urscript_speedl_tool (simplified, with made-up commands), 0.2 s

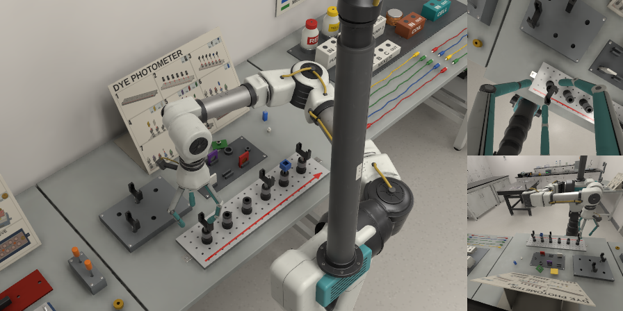R -105 1268 923, -2 100 -2, 75 3 66, 68, tips 0 -40 199, 35 20 199, -35 20 199. Base. Camera 1406, 0 75 67, 100 0 0

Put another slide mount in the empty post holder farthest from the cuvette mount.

speedl(in_tool([0.154, -0.140, 0.012, -0.03, -0.01, -0.05]), a=5)
rq_move(157)
set_thumb([0.000, 0.000, 0.000])
set_index([0.000, 0.000, 0.000])
set_middle([0.000, 0.000, 0.000])
set_base([0.000, 0.000, 0.00])
